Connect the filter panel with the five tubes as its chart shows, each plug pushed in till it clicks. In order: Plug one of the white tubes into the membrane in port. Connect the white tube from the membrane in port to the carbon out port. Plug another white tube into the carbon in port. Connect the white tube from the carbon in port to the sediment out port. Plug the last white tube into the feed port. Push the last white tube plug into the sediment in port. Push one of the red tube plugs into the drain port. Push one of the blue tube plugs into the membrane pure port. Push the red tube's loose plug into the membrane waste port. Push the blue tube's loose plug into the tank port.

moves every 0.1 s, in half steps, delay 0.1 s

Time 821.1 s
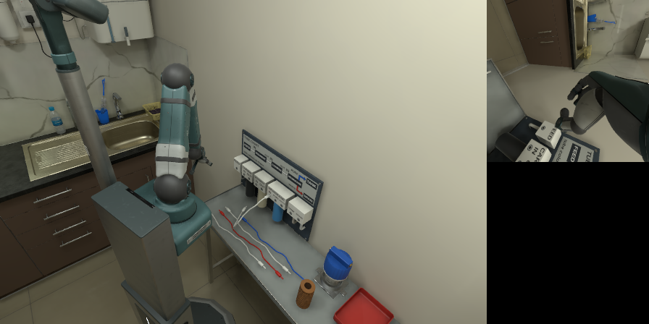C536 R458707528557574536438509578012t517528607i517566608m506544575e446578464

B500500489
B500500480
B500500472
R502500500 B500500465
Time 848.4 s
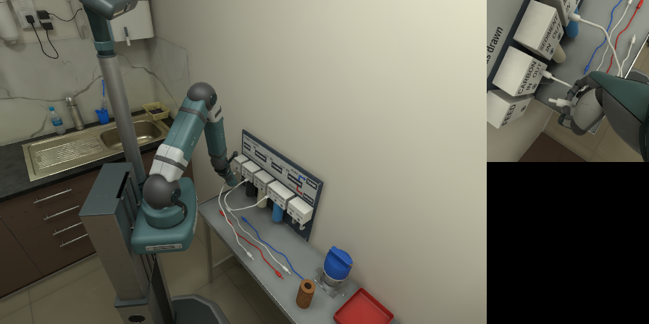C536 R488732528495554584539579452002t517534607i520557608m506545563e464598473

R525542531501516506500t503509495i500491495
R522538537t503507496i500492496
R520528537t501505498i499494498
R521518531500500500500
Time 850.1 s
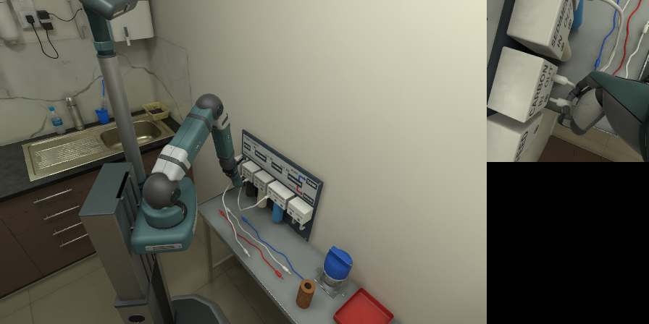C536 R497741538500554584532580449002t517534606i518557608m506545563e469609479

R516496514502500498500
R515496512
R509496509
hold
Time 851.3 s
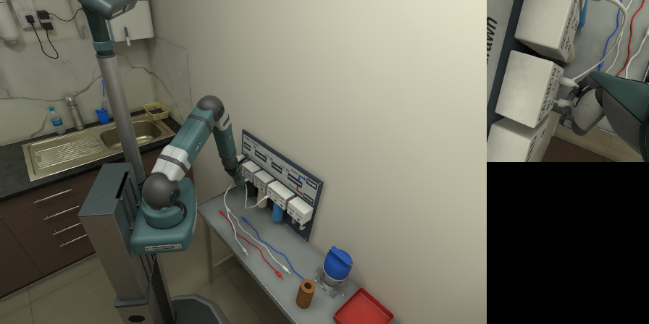C536 R499741540501553585531580449001t514535606i519557607m506545563e470611480

Ri505477483m500500499
Rt506518490i504483489m500500502
R505494509t505506498i501496497m500499507
R501496506502496498500t504496500i499506500m500500508
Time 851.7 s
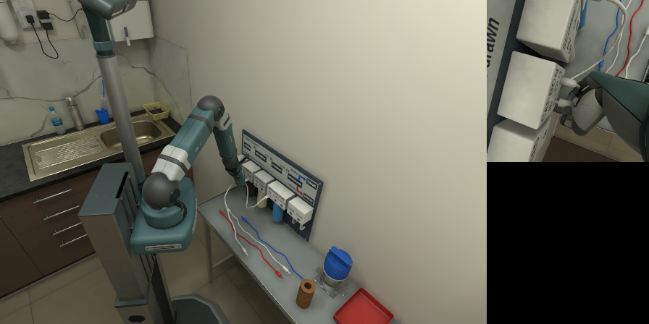C536 R500741541502554584530580448001t514535606i519557607m506545564e470610479

R494496501t504495500i499507500m500499507
R483498492500494498500t503494501i499507501m500500505
R474500483t501499501i500497501
R478498485t500500501i501496500m500500502
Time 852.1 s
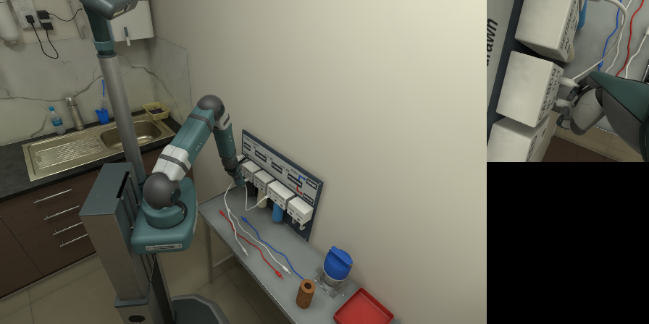C536 R498741539501553585532580450009t518529607i518564608m506543573e469609479

R483500490500496500500t500501500i501495500
R490500497i501494499
hold
R500500500i500495500
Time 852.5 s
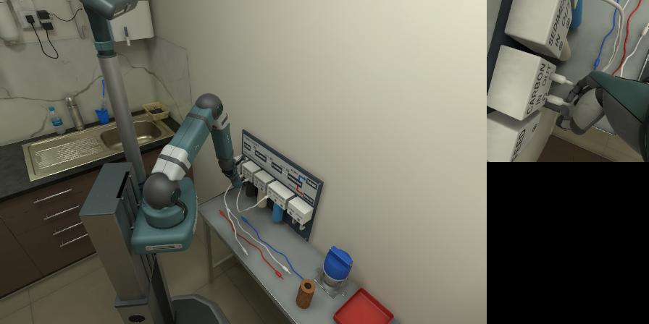C536 R495741538500553585533580450005t518530607i519558608m506543574e468608479

R502500500500500500500i500495500
hold
R502500500i501495499
R506498503i501495499
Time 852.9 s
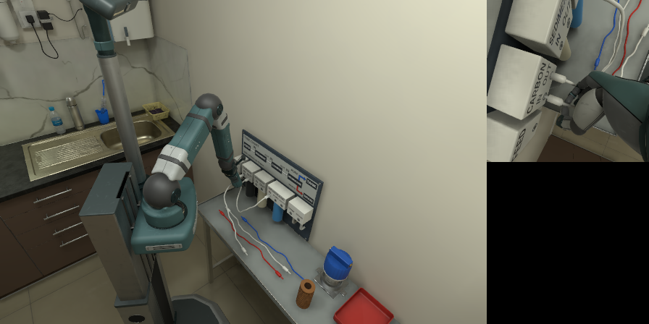C536 R495741538499553585533580450003t518530607i519553608m506543574e468609479

R509498505i501495499
R509498507500502500500t500501500i500499500
R511498509t500508497i501494496m500500499
R513496512t501518491i503486489m500500497
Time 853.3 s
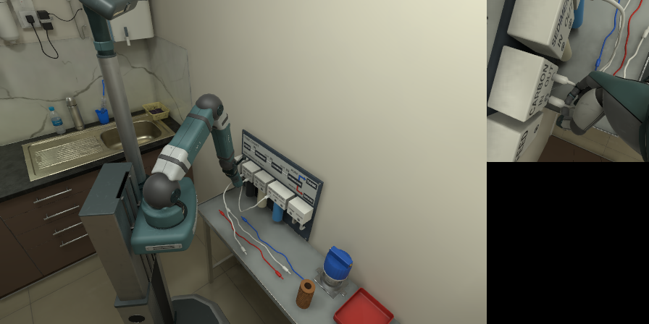C536 R496741539500553585532580450002t518531607i519552609m506543574e468609479

R513496512t503525484i505478481
R514494514t504526483i506476479m500500497
R516494516t504525483m500500497
R520494518m500500497
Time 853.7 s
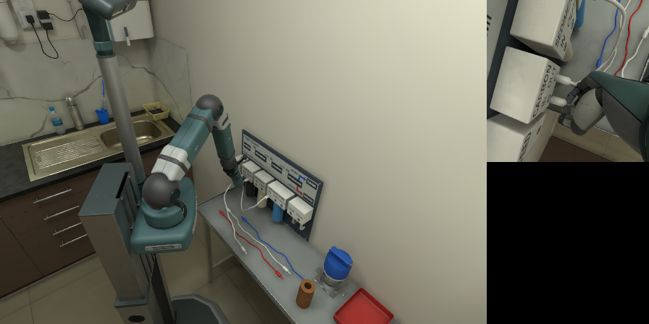C536 R497741539500554584532580449000t517535606i519552608m507544571e469610479

R524494521502502498500m500500497
R522492521m500500497
R520492520502500498500t505524483m500500497
R522492521
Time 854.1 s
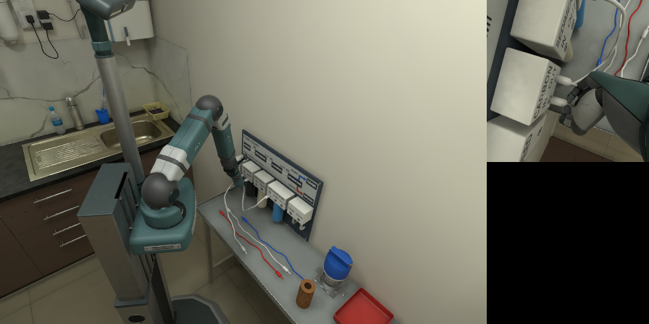C536 R497741539501554584532580449000t516536606i519552608m507544567e469610479

Rt505525482i506475478m500500497
hold
hold
R523490523t506525482m500501498
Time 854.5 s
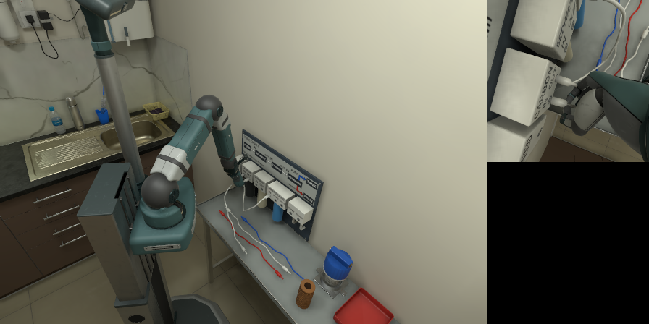C536 R498742539501554584532580448000t515536606i519552608m507544564e469610479

R525490525
R525490527
R525490527
hold
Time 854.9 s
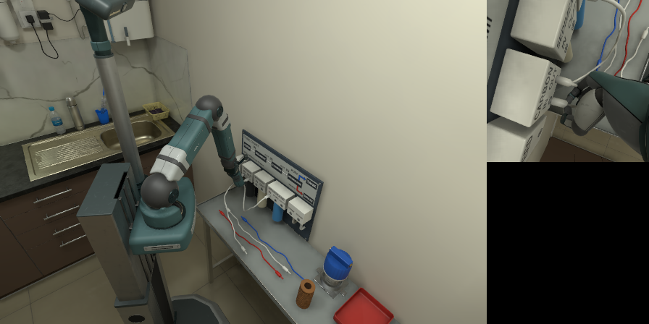C536 R498742539501554584531580448000t514536606i519552609m507545562e470610479

hold
hold
R512490518t507523484i506477481m500500501
R503490510504498498500t505513493i503489491m500499505
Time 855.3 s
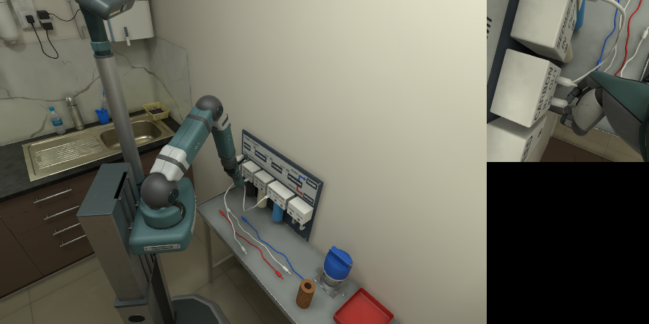C536 R498742539501554584531580448000t514536607i519552609m507545562e469610479

R499492506502496498500t504500498i500505497m500499509
R498492504t504494501i499512499m499499510
R494494497t504493501i499512499
R487500492t503505498i500497499
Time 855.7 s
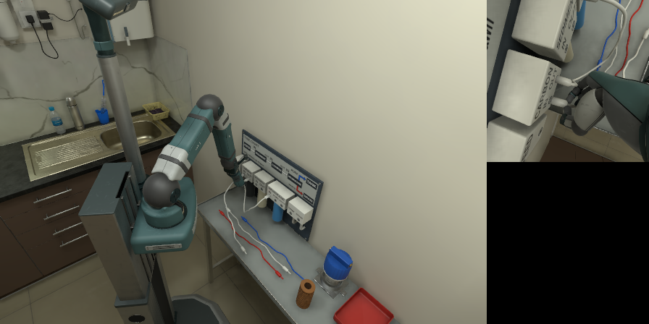C536 R498741539501553585532580450004t517533607i518559607m506543572e469609479

R484502496500496500500t502519491i503483493m500500499
R488500499t503528484i505475486m500500497
Rt500495501i500497502m500500501
R500500498t500502498i501495498m500500501
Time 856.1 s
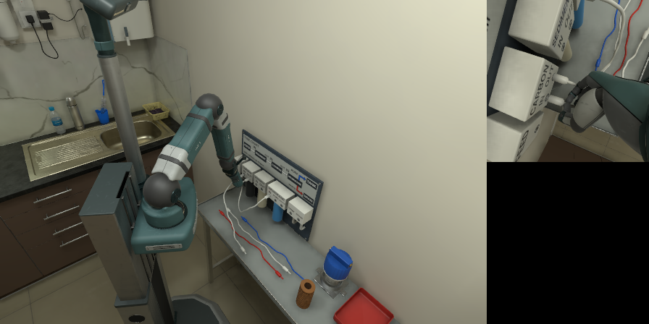C536 R496741538500553585533580450000t518539605i519554606m506543571e468609479

R500500498500500500500t501513492i503487492m500500499
R502498500t503523484i505480483m500500497
Rt503523484m500500497
R504500498t503523484i505478483m500500497
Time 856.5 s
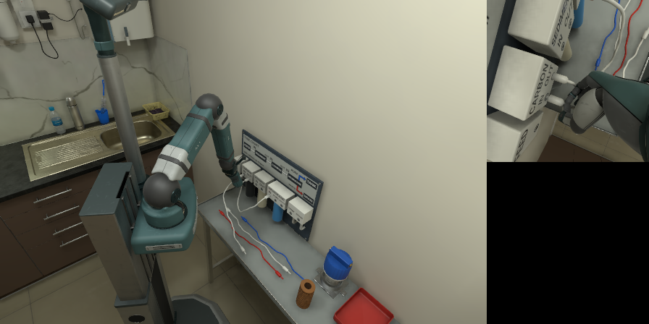C536 R496741538500553585533580450000t518538605i519553607m506543570e468609479

R508500503500502500500m500500497
R509498507t503524483m500500497
R513496512i505477481m500500497
R516496516i506477481m500500497
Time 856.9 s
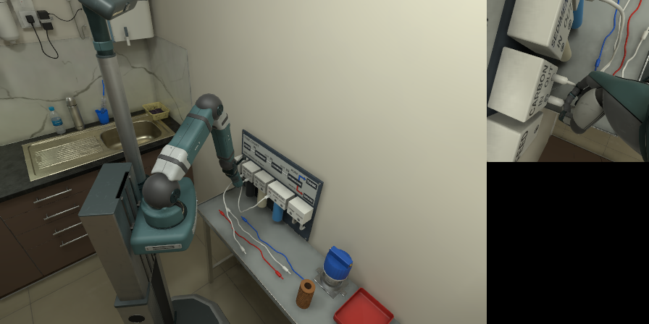C536 R496741538500553585533580450000t518539606i519553608m506543567e468609479

R520496518t504524482m500500497
R521496523m500501498
R525496527502502500500
R527496529m500501499
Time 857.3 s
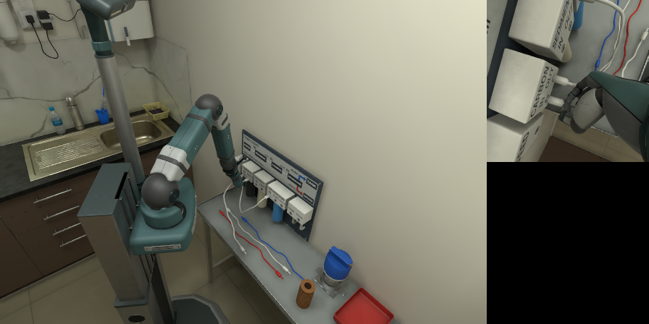C536 R497741538500554584532580449000t518539606i519553608m506544564e469609479

R529496530m500501499
hold
hold
hold
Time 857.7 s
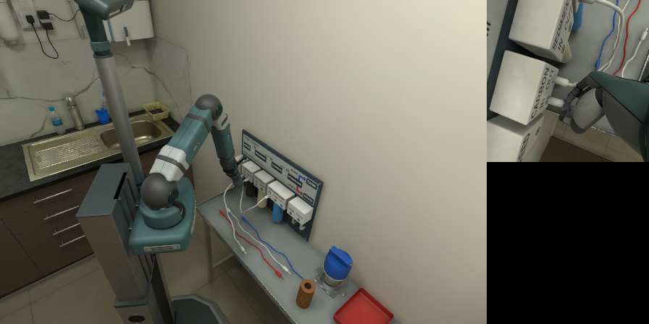C536 R497741538501554584532580449000t518539606i519553608m506545563e469609479

R527496531
R528496534
R530496534
R530498536
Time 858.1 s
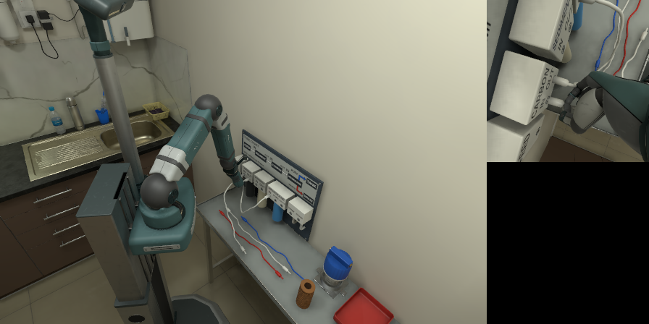C536 R497741538501554584532580449000t518539606i519553608m506545563e469609479

hold
hold
R509506505500500502500
hold
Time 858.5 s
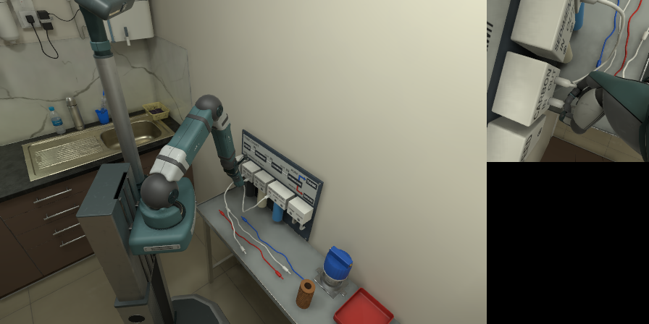C536 R498741538502553585532580450000t518538606i519553608m506545563e469609479

R506506503t504526481i506477480
R505502505
Ri506477479
R505504505
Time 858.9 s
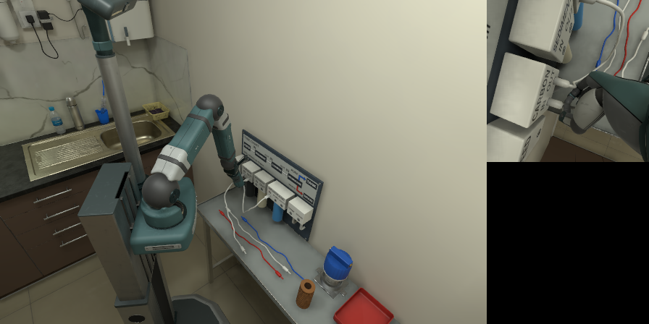C536 R498741538501553585531580449000t518538607i519552609m506545563e469609479

hold
hold
hold
hold
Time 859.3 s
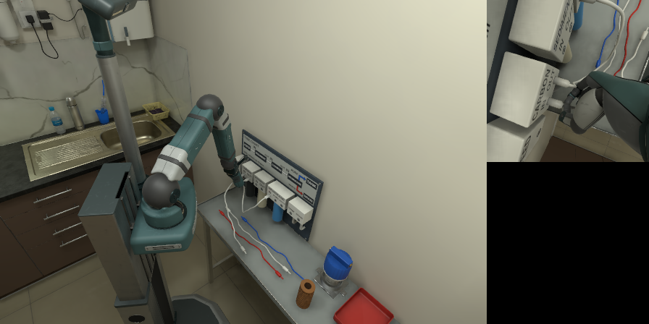C536 R498741538501553585531580449000t518538607i519552609m506545563e469609479

hold
hold
hold
R504504500t503519488i504484486m500500502
Rt501504496i501500495m500499504
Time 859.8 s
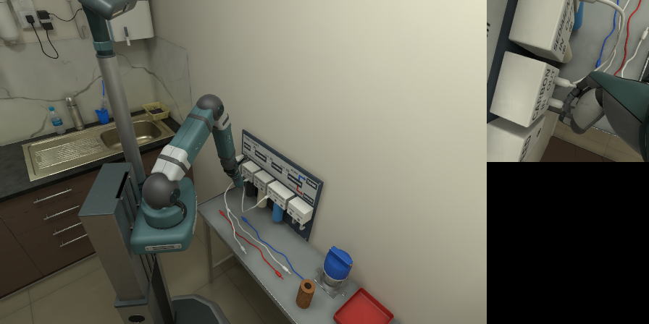C536 R498741538501553585531580449000t518538607i519552609m506545563e469609479

R502502496t500492500i499512499m500499509
R500492480t499490500i498515499m500499506
R500480464500502500500t500490501i498516502
R499472454500504500500t500495500i498511500m500500502
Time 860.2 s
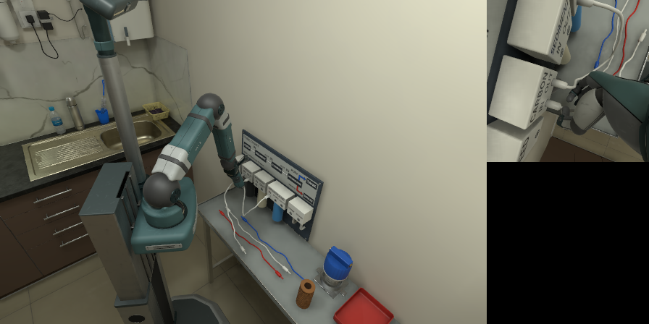C536 R498739534502554584531580449011t517528606i518565607m506544570e469606477

R500470452t500499500i499507500m500500504
R515468445496498496500t500501500i500502500
R534468434495494491500i500497501
R548468417495494487500t500501500i500495501
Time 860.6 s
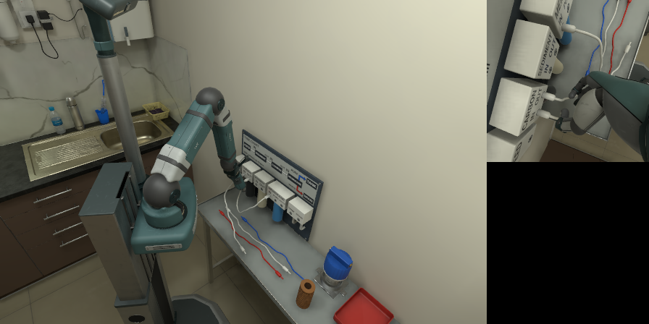C536 R501732522503555583534578447015t517527607i517570608m506543574e471598469

R554470404495498487500
R554472398496500485500
R555472396498500484500
R557474394496500479500i500499499
